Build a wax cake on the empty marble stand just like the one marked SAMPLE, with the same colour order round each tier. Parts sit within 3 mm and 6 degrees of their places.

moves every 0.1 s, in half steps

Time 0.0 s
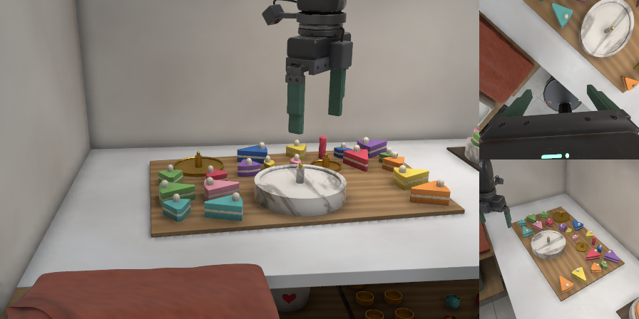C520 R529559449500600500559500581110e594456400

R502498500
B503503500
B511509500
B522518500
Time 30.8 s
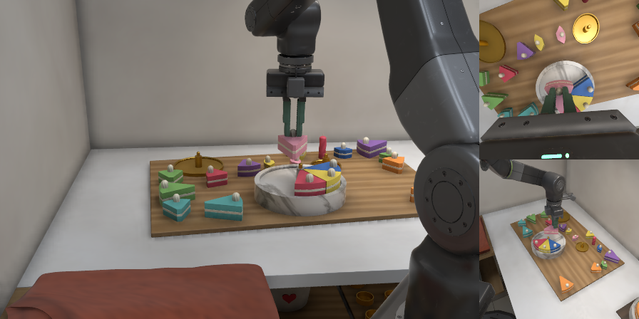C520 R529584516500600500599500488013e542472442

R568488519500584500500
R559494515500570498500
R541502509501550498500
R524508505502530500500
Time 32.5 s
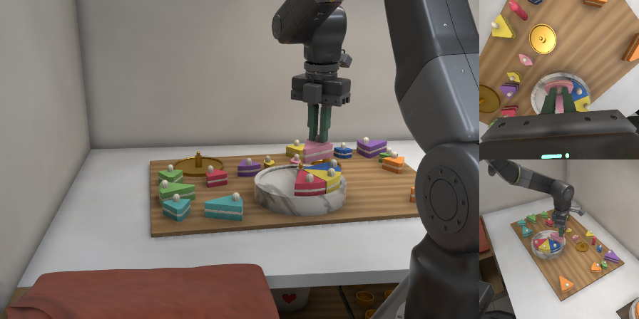C520 R540590519500600499582499442013e548473446

R499544496
R499534494
R498522492
R499514494
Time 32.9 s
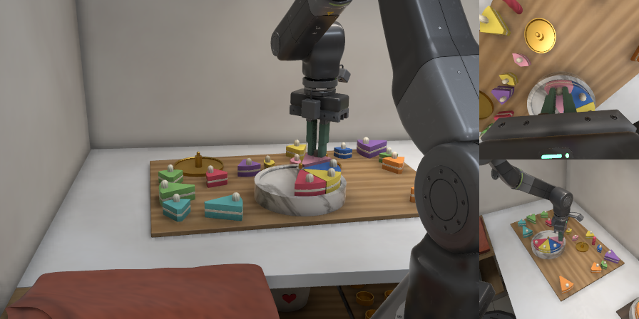C520 R540597518500600500582500442013e546476450

R499510496
R500506498
hold
hold
R500498498
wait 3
R501498498500500500513
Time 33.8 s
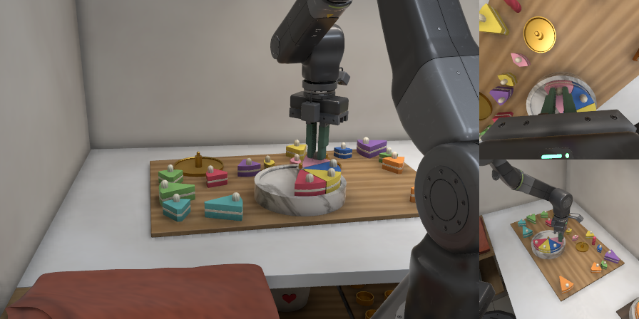C520 R540598519500600500582499442013e546477450

hold
hold
hold
hold
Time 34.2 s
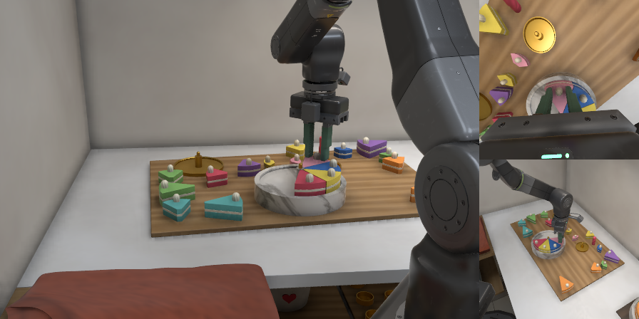C520 R540598519500600499582499442026e546477451

R499486496
R499468496
R488450494502490500500
R475440491502478500500
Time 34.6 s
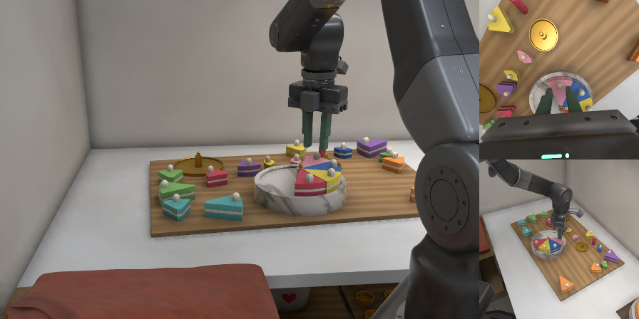C520 R538591518500600500584500446026e546474447

R451452485500458500500
R432472481500440500500
R412496475500424500500
R401508472500414500500
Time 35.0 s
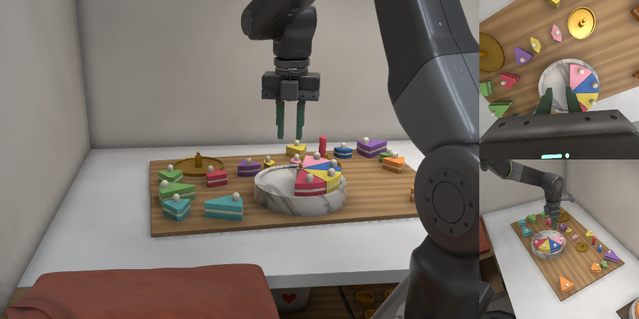C520 R522586514501600500600500491026e541472442

R397516470500408500500
R397516470500408500500
R397516470500408502500
R397516470499408502500
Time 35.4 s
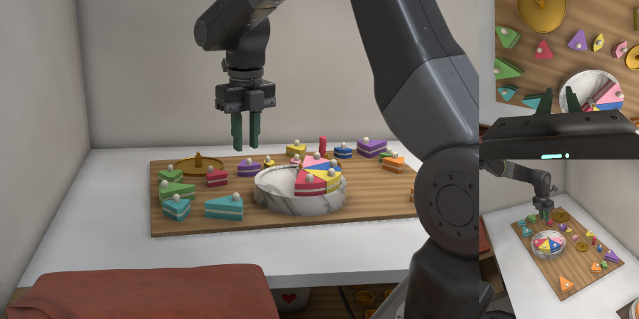C520 R503590509500600500588499548026e530475440

R397516470500408500500
R397518470500408500500
R397518470500408502500
R401518472500412502500
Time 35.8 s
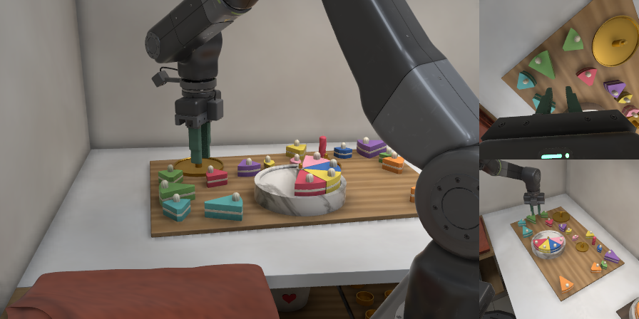C520 R478594503500600500529500596026e518481439

R412518475500422500500
R428520480500436500500
R449522485500454502500
R471522490500472502500
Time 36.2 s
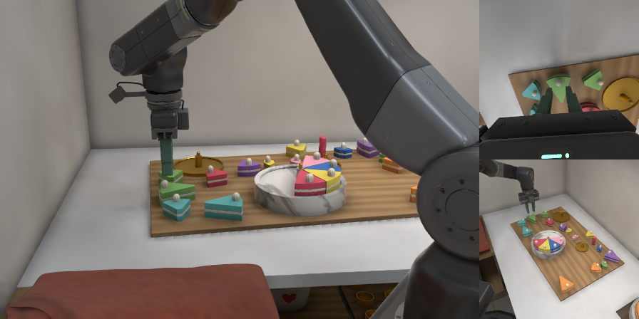C520 R464599500500600500487500599026e509487438

R487514495500486500500
hold
hold
R502498500500500502500
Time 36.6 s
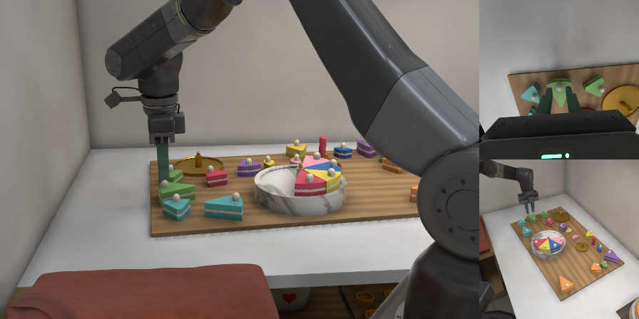C520 R463600500500600500484500599026e507488438

hold
R502500500
R501508498
R501518498
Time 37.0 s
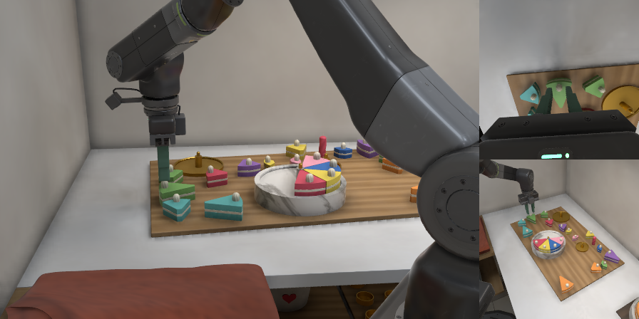C520 R463602500500600500483500599026e507488439

R501524498
R502524500500500500474
R502516500
hold
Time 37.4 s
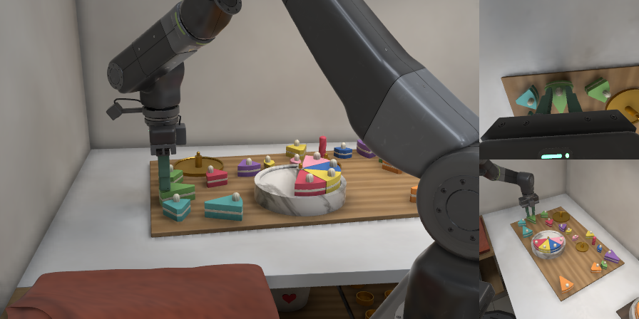C520 R463606500500600500483500599025e506491440

hold
hold
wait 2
R504488501500504500500
R511472504500508500500
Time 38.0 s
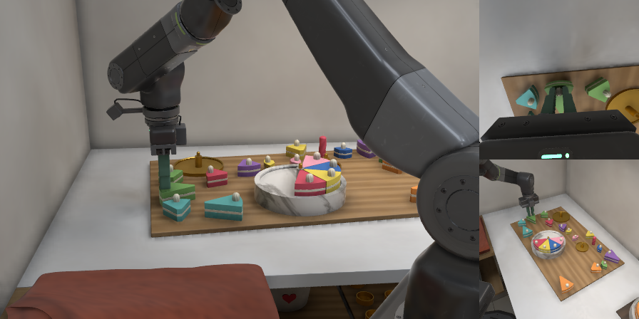C520 R463606500500600500484500599013e506490440

R531462509500520500500
R553460516500536500500
R578464527500552500500
R596464533500566500500
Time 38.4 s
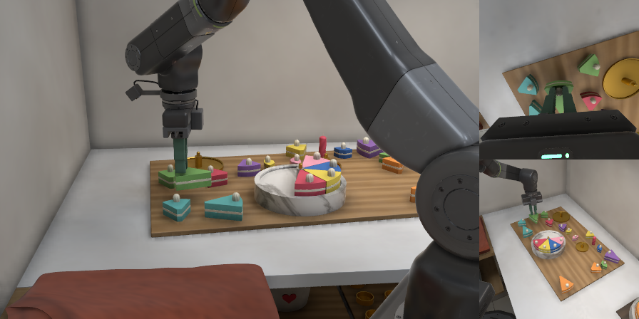C520 R473598503500600500509500600013e514484440

R607464537500574500500
R611464538500578498500
R612464540500578498500
R612464540500578500500
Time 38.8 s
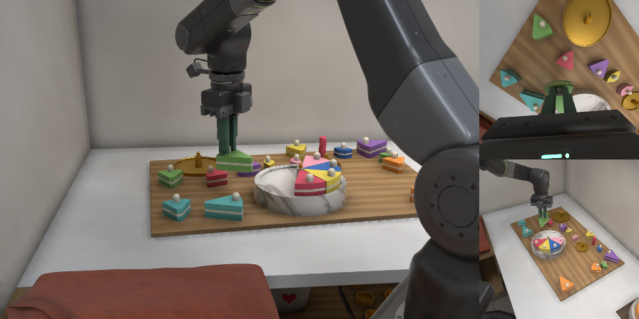C520 R497591512500600500561500579013e527478442

R609466538500576500500
R605466535500572498500
R593474530500564498500
R578482525500554500500
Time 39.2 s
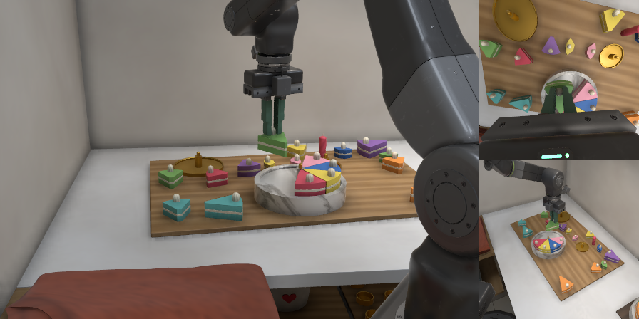C520 R519584519500600500593500537013e538474444

R555496518500540500500
R535506510501524498500
R517508504501512498500
hold
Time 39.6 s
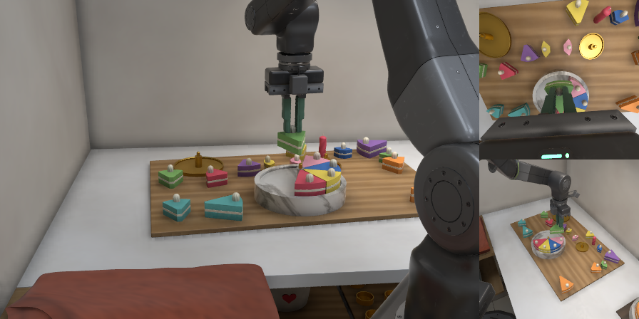C520 R527585522500600500599500517013e542475446

hold
R499516496
R497536497
R497546497
